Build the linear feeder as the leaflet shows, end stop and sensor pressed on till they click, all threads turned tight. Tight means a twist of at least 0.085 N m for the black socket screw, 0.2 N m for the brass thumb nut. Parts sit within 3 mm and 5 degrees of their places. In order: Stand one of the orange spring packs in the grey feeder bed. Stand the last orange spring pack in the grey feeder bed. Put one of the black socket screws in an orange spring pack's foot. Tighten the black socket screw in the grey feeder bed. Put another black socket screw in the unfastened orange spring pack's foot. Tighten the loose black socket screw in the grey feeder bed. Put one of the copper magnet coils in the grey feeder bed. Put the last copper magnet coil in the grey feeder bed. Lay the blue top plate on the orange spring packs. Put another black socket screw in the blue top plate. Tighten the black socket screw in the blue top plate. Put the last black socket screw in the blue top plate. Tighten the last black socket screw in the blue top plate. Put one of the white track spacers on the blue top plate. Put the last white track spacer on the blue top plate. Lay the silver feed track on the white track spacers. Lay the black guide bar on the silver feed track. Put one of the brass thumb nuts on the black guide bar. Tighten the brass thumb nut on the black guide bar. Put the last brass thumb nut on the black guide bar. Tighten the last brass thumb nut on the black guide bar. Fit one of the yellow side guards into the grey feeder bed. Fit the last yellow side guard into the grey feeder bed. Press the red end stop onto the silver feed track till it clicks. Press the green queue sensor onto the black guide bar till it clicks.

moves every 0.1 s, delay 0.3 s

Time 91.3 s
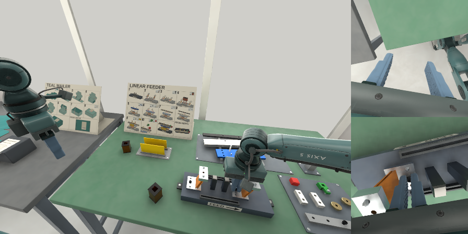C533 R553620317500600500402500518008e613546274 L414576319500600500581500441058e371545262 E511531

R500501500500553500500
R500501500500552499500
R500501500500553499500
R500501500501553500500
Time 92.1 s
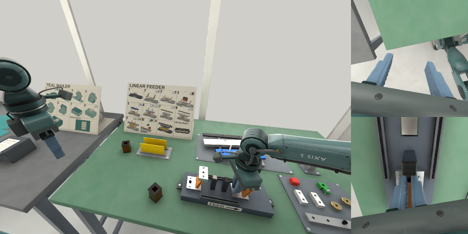C533 R553620316499600500506500600008e613548274 L414576319500600500581500441058e371545262 E511531

R500501500500552500500
R500501500500552499500
R500501500500552499500
R500501500500553499500e501498500
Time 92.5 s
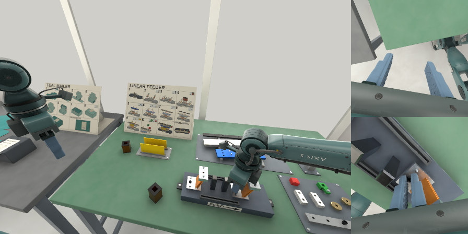C533 R553620316499600500576501565008e613548274 L414576319500600500580500441058e371545262 E511531

R500501500500553500500
R500501500500553499500
R500501500500553499500
R500501500500553499500
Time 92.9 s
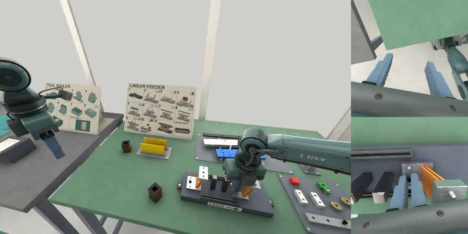C533 R553620316500600500600500491008e613548274 L414576319500600500581500441058e371545262 E511531

R501501500500553500500
R501501500500553500500
R501501500500553499500e499499501
R501501500500553499500
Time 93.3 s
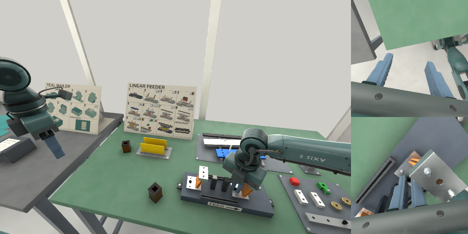C533 R553620316500600500562500422008e613549274 L414576319500600500581500441058e371545262 E511531

R501501500500549499500
R501501500500530500500
R501501500500510500510
R501501500500502499507
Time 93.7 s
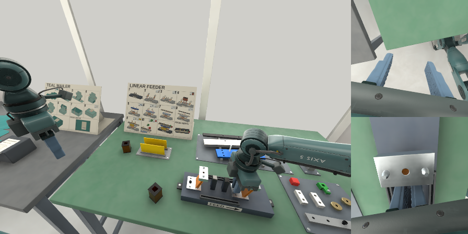C533 R553620316500600500487500401008e614550273 L414576319500600500581500441058e371545262 E511531

hold
hold
R499499500500496500500
R499500500499477501500
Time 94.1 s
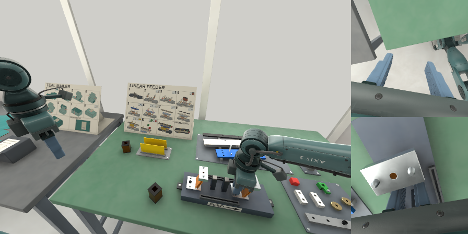C533 R553620316500600500470500405015e614550273 L414576319500600500581500441058e371545262 E511531

R500500500499457501500
R500500500500449500500e499497501
R500500500500447500500
R500500500500447500500
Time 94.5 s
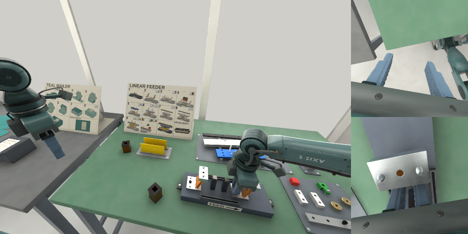C533 R553620316500600500493500400015e613550273 L414576319500600500581500441058e371545262 E511531

R500500500500447501500
R500500500500447501500e499496501
R500500500500447500500
R500499500500447500500
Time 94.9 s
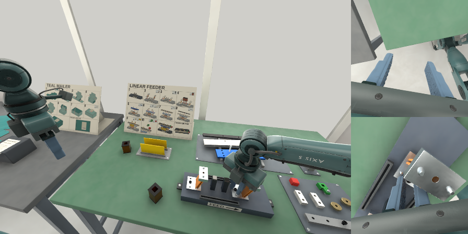C533 R553621316500600500567500426015e613550274 L414577319500600500581500441058e371545262 E511531

R500500500500447500500
R500500500500447501500
R500500500499447501500e500497501
R500500500500447500500
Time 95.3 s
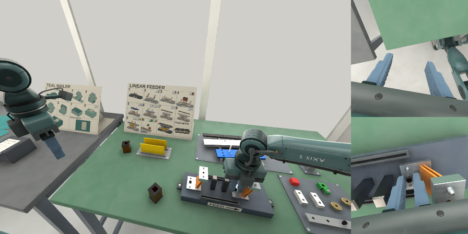C533 R553620316500600500600500497015e613549274 L414577318500600500581500441058e371545262 E511531

R500500500500447500500
R500500500500447500500
R500500500500447500500e498497501
R500500500500447501500
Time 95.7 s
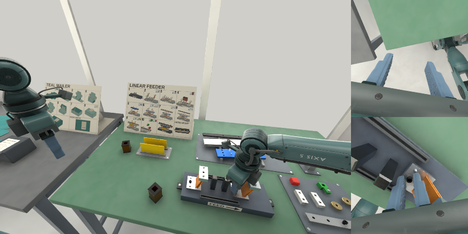C533 R553620316500600500571500570015e613548274 L414576319500600500581500441058e371545262 E511531

R500500500499447501500
R500500500500447500500
R500500500500447500500
R500500500500448500500e500496500
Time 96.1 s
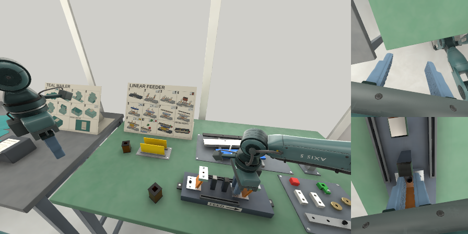C533 R553620316500600500498500600015e613547274 L414576319500600500581500441058e371545262 E511531

R500500500500447500500
R500500500500447500500
R500500500499447500500
R500500501499447500500
